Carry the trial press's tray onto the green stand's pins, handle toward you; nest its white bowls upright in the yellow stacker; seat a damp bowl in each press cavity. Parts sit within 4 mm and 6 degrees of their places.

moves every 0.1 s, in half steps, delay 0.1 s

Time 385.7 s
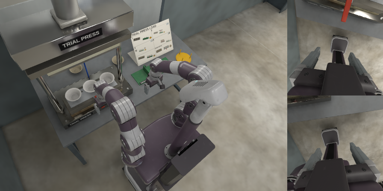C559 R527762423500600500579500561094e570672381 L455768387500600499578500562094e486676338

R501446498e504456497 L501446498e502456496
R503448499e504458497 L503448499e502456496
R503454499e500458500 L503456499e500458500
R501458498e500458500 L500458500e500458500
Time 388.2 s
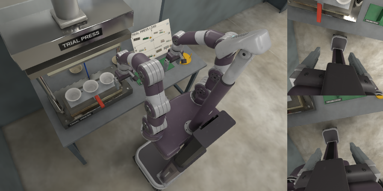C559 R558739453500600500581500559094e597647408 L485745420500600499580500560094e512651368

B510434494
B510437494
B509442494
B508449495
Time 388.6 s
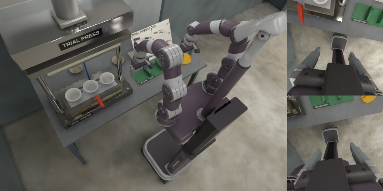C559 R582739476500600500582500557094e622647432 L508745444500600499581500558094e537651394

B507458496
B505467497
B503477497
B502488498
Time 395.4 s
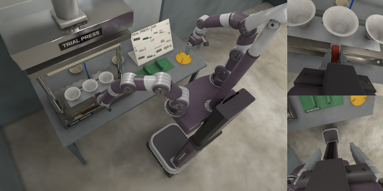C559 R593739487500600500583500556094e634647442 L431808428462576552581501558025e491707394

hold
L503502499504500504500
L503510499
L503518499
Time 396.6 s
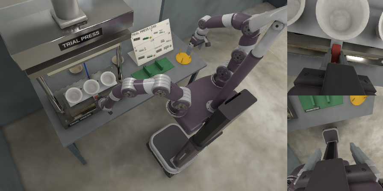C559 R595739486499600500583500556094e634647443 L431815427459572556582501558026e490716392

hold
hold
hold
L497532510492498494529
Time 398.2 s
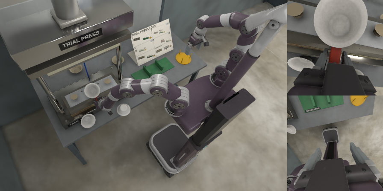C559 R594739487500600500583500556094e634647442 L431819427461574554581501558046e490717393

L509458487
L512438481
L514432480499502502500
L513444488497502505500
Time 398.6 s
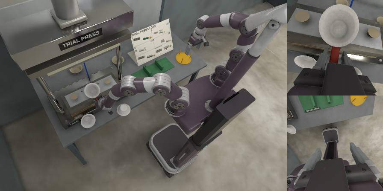C559 R594739487500600500583500556094e634647442 L432809424460574554581501558046e491710391

L511462496492500512500
L510478507487500521500
L512488513484502528500
L513490515482502531500
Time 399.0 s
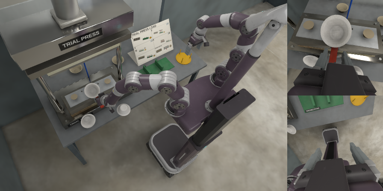C559 R594739487500600500583500556094e634647442 L434803424452573549581514557046e497702392

L514490516482500531500
L514490516481500533500
L514490516481500533500
L513490515481500533500
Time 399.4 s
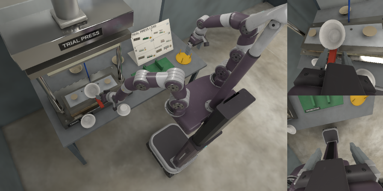C559 R594739487500600500583500556094e634647442 L437801428435565539574543552046e511705397

L513492513481500533500e529514523
L513494513481500533500e513510527
Re499500502 L513494513481500533500e504512531
L513494515480500530500e504514531
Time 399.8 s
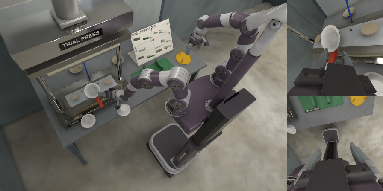C559 R594739487500600500583500556094e634647443 L440800432421552532561566544046e515708403

L513492513483500530500e502516532
L513492511486500524500e500514527
L510494507491500518500e499512520
Le499506511
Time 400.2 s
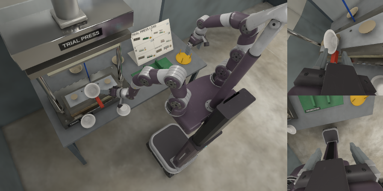C559 R594739487500600500583500556094e634647443 L442799434413542527550579536046e515710407

hold
hold
hold
L487506507499500502480
L473512513
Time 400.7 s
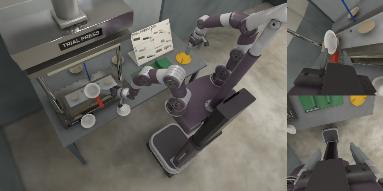C559 R594739487500600500583500556094e634647443 L442799435412540527548580536046e515711409

L468516515
L467516513498498499500
L473514509
L481510506500500500500
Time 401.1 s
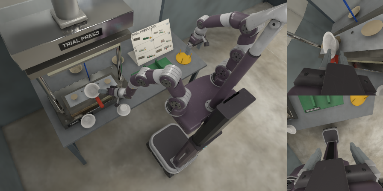C559 R594739487500600500583500556094e634647443 L435802438412540526547581535026e511716411

L490502502
hold
hold
L502498501
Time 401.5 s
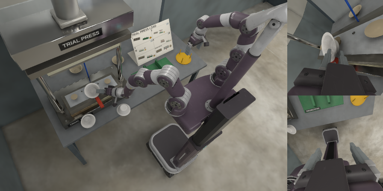C559 R594739487500600500583500556094e634647443 L432804439412540526547581535026e510718411

hold
L503498499500500500473
hold
hold
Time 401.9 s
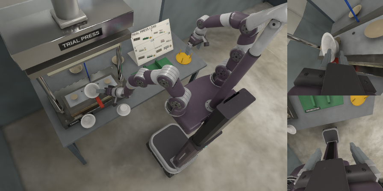C559 R594739487500600500583500556094e634647443 L432804439412540526547581535015e510718411

hold
L503498499
L502486501
L502476501498502499500
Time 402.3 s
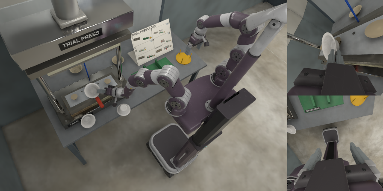C559 R594739487500600500583500556094e634647443 L432803439412540526547581535007e510718411

L499474502494506499500
L496482503489510499500
L495488506483514498500
L494490508477518497500
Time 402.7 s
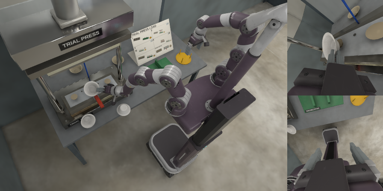C559 R594739487500600500583500556094e634647443 L431799439414542528549582528007e510714410

L491488509473520496500
L491488509471520495500
L491490509471522495500
L491488509472522497500
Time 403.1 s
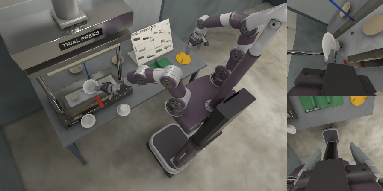C559 R594739487500600500583500556094e634647443 L429798441420551531554584503007e509710409

L492488507475520496500
L495490506478518496500
L496490504483512498500
L498494504489508499500
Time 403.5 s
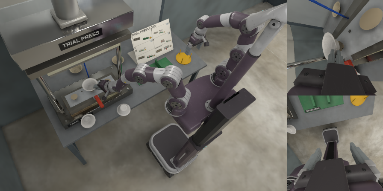C559 R594739487500600500583500556094e634647443 L427796443426559532555581480007e507706409

hold
hold
hold
L504506497501500503500
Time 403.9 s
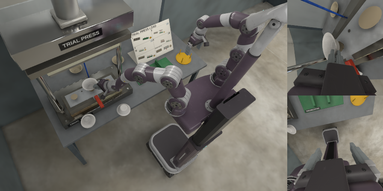C559 R594739487500600500583500556094e634647443 L427796443427560532555580476007e507705409

L504516496502500505500
L504522496502500505500
L504520496
L504510497501500503500
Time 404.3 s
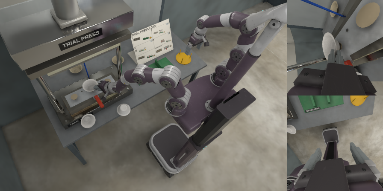C559 R594739487500600500583500556094e634647443 L427800443425558532553581476007e506708409

hold
hold
hold
L503496499500500500540
L503496499500500500540
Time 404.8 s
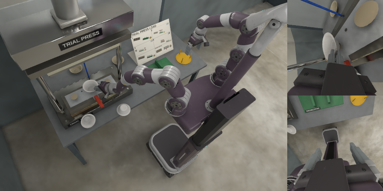C559 R594739487500600500583500556094e634647443 L427801443425557533552582477007e506710409

L503498499500500500527
hold
hold
hold
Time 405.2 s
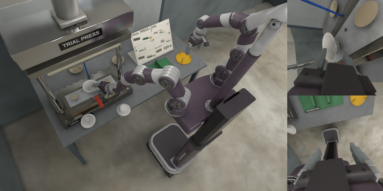C559 R594739487500600500583500556094e634647443 L427801443425558533553582477055e506710409

L511492496
L525482490
L536474482
L542470479503498499500
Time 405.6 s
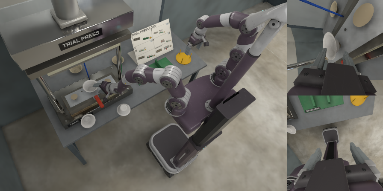C559 R594739487500600500583500556094e634647443 L430798442425558533553582477055e507708409

L532476480505496494500
L517488484512492486500
L504498484517488479500
L500502482519486476500
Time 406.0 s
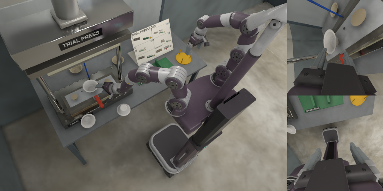C559 R594739487500600500583500556094e634647443 L436795437428561533561578487055e510700405

L500502482521484477500
L500500482521484475500
L503500481520486474500
L503500481520484474500
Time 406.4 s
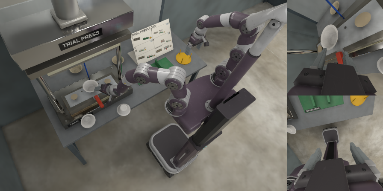C559 R594739487500600500583500556094e634647443 L435795433436569535575566505055e507697402

L502502483521484475500
L501502485521484475500
L502504483522484473500
L502506483522484473500
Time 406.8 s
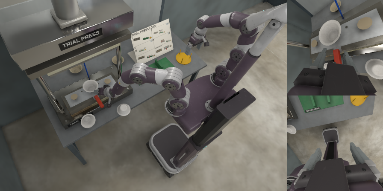C559 R594739487500600500583500556094e634647443 L435796430445574539584549525055e502695399

L502506483521484475500
L504506484521484475500
L504506484521484475500
L502506483521484475500
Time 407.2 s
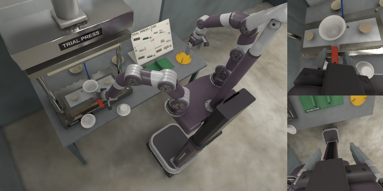C559 R594739487500600500583500556094e634647443 L435798427453577544587530540055e497694396

L502506483521486475500
L504506484521486475500
L503504486517486479500
L503502490513490484500
